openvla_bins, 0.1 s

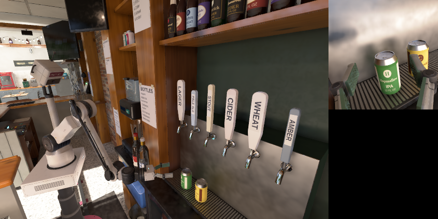R 34 367 931, 99 -8 15, 17 27 -95, 86. Base. Camera 782, -4 -96 -28

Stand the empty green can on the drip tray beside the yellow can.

done
